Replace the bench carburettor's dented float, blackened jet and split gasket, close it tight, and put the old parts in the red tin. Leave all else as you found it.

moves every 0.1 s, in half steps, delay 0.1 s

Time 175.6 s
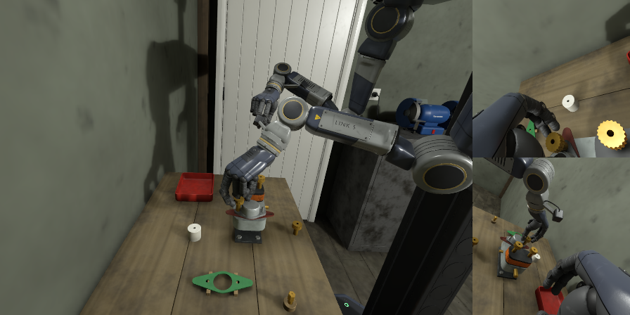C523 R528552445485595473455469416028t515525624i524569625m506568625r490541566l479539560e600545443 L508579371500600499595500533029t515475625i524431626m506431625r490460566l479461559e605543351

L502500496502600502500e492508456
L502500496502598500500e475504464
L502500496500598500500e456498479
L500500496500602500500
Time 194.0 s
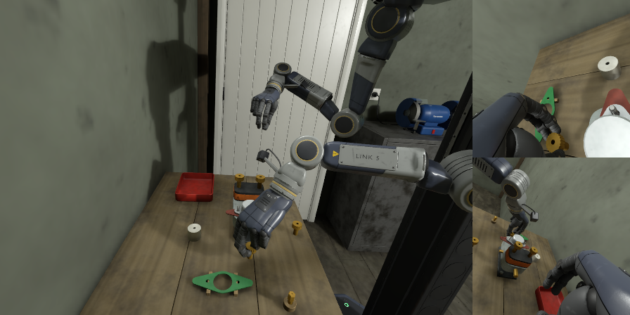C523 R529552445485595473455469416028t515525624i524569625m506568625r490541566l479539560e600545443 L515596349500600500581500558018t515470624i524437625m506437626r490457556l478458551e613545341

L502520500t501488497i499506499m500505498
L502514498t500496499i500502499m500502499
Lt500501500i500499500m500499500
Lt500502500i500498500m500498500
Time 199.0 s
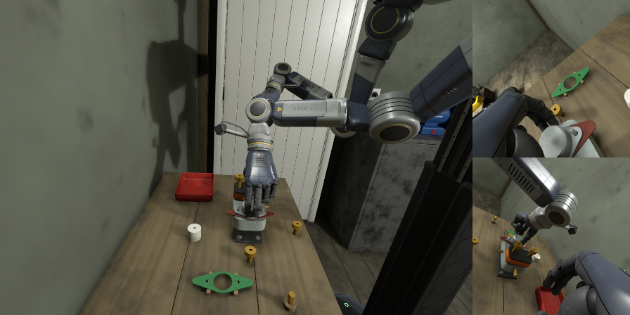C523 R528552445485595473455469416028t515525624i524569625m506568625r490541566l479539560e600545443 L515585371500600500501500600039t515480624i524426625m506426625r490460563l479460556e591526377

Lr500500497l500500498
hold
Lr500499497l500499498
L502486500
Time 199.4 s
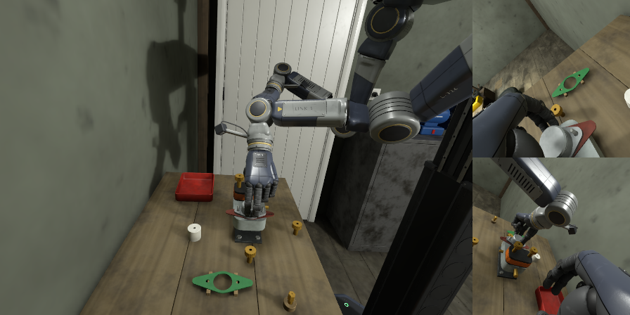C523 R529552445485595473455469416028t515525624i524569625m506568625r490541566l479539560e600545443 L515584371500600500501500600039t515480624i524427625m506427625r490460559l478460554e591526377

L502476500
L504482498r500499498l500499498
L504494498
hold
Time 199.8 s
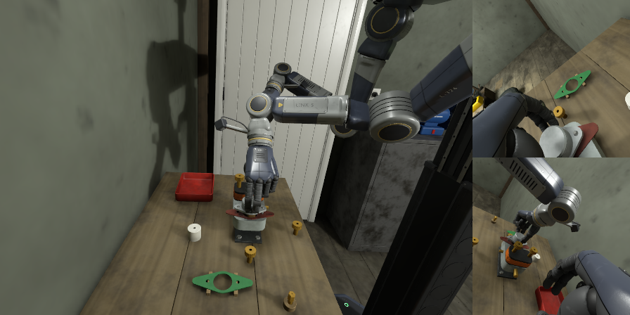C523 R528552445485595473455469416028t515525624i524569625m506568625r490541566l479539560e600545443 L515581371500600500500500600039t515480624i524427625m506427625r490459557l478459552e591525378

Lt502480495r500498499
L502494498
L502476498
L504456498500502502500
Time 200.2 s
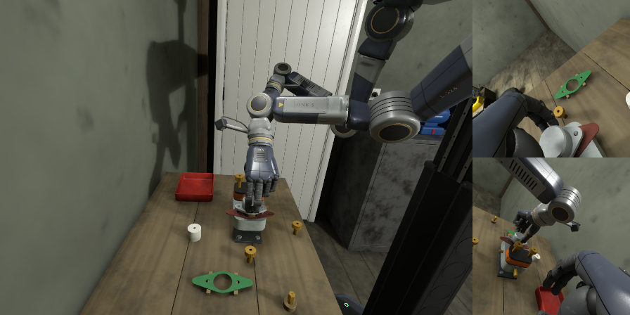C523 R528552445485595473455469416028t515525624i524569625m506568625r490541566l479539560e600545443 L515581371500600500500500600039t515480624i524427625m506426625r490457556l478458551e591525378

L509454491500508502500
L519466482500520500500e534514493
L536494469500540500500e564542467
L551518456500556500500
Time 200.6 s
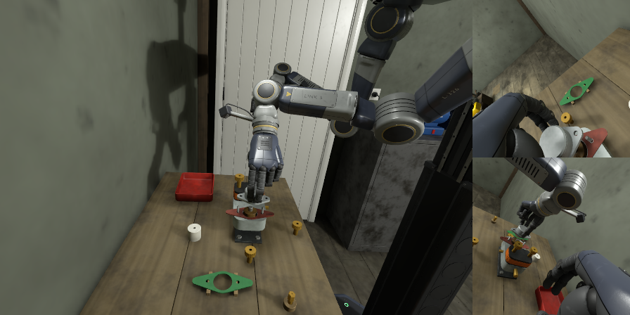C523 R528552445485595473455469416028t515525624i524569625m506568625r490541566l479539560e600545443 L517573370500600500508500600039t515480624i524427625m506426625r490457556l478458551e596527378

L552526452498558500500
L547526456500554500500
L543528460500552500500
L539526461500548500500
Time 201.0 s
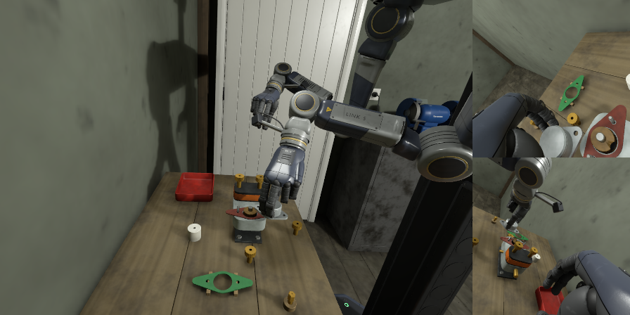C523 R529552445485595473455469416028t515525624i524569625m506568625r490541566l479539560e600545443 L527578361500600500548500588039t515480624i524427625m506426625r490457556l478458551e613541357

L535522465500544500500
L533522467500542500500e473492316
L535526465500542500500e479474341
L536546469500534498500e501470390
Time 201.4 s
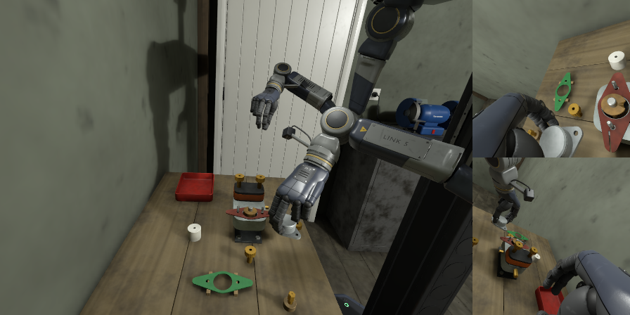C523 R528552445485595473455469416028t515525624i524569625m506568625r490541566l479539560e600545443 L534583354499600500576501565039t515480624i524427625m506426625r490457556l478458551e613545318

L526566480500522498500e515480441
L515568489500512498500e521492482
L508554497e519502507
L502530500e513504511
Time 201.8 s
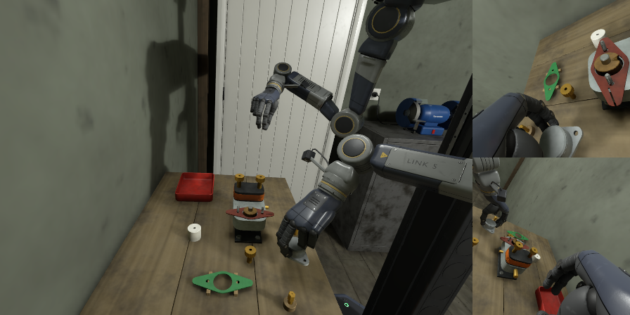C523 R529552444485595473455469416028t515525624i524569625m506568625r490541566l479539560e600545443 L540595349500600500587500550039t515480624i524427625m506426625r490457556l478458551e615540302

L500510500
hold
hold
L502500498
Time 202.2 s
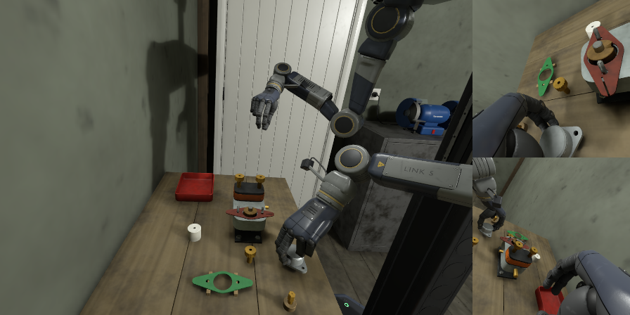C523 R528552445485595473455469416028t515525624i524569625m506568625r490541566l479539560e600545443 L540600349500600500587500550039t515480624i524427625m506426625r490457556l478458551e617541304

L502510500
L502518500t502485498i499507499m500508498
L502512500t501495499i500502499m500503499
Lt500501500i500499500m500499500
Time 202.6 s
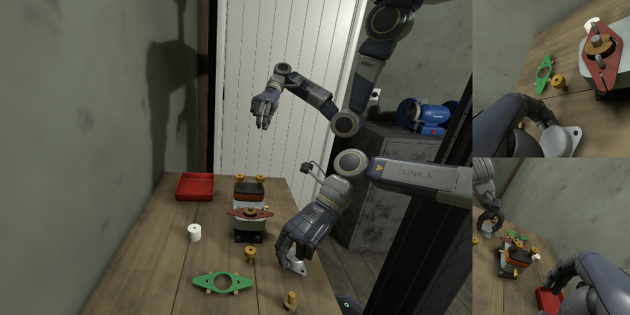C523 R529552445485595473455469416028t515525624i524569625m506568625r490541566l479539560e600545443 L540602349500600500587500550039t515481624i524427625m506426625r490457556l478458551e617541304

Lt499502500i500498500m500498500
Lt499503500i500497500m500496500
Lt500504500i500496500m500496500
Lt500506500i500494500m500494500r500502504l501502504
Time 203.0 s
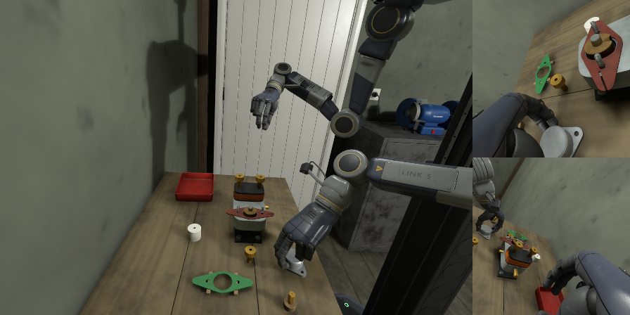C523 R529552445485595473455469416028t515525624i524569625m506568625r490541566l479539560e600545443 L540602349500600500587500550045t515484624i524424625m506423626r490457556l478458551e617541304

Lt500504500l500501503
Lr500502507l501502506
Lr500500504
Lr500500503l500500502
